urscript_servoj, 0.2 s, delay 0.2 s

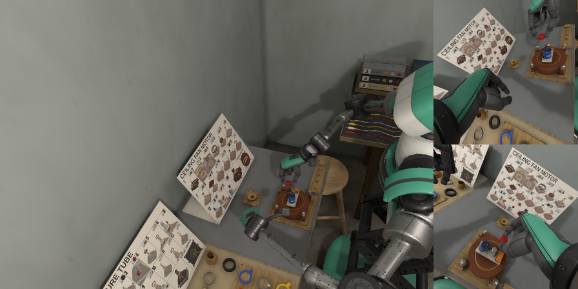R joints 53 35 -69 121 28 -78 75, 428 11 169, -2 23 -97, 99 10 0, 6, tips 15 32 124, 15 62 125, 7 45 63, -10 42 56, -22 41 51. L joints 72 72 -79 100 107 -51 -27, 472 249 178, -14 -12 -98, -67 74 0, 0, tips 15 -37 124, 16 -57 125, 6 -44 74, -10 -40 66, -21 -39 60. Torso joints 301. Base. Camera 238 836 1235, 37 -62 -70, -91 -39 -13
servoj([0.9206, 0.6138, -1.1976, 2.1154, 0.4901, -1.3690, 1.3003]) # right
rq_move(238) # right
set_thumb([0.015, 0.032, 0.124]) # right
set_index([0.015, 0.062, 0.125]) # right
set_middle([0.007, 0.045, 0.063]) # right
set_ring([-0.010, 0.042, 0.056]) # right
set_little([-0.022, 0.041, 0.051]) # right
servoj([1.2556, 1.2550, -1.3835, 1.7540, 1.8712, -0.8868, -0.4638]) # left
rq_move(255) # left
set_thumb([0.015, -0.037, 0.124]) # left
set_index([0.016, -0.057, 0.125]) # left
set_middle([0.006, -0.044, 0.074]) # left
set_ring([-0.010, -0.040, 0.066]) # left
set_little([-0.021, -0.039, 0.060]) # left
set_torso([0.301])
set_base([0.000, 0.000, 0.0000])

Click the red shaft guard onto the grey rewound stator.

servoj([0.8749, 0.6597, -1.2078, 2.1686, 0.4543, -1.3636, 1.3287]) # right
rq_move(255) # right
set_thumb([0.016, 0.042, 0.121]) # right
set_index([0.017, 0.053, 0.123]) # right
set_ring([-0.011, 0.042, 0.056]) # right
set_little([-0.021, 0.041, 0.051]) # right
servoj([1.2559, 1.2549, -1.3838, 1.7544, 1.8699, -0.8869, -0.4630]) # left
rq_move(254) # left
set_index([0.015, -0.057, 0.125]) # left
set_middle([0.006, -0.044, 0.075]) # left
set_base([0.000, 0.000, 0.0001])
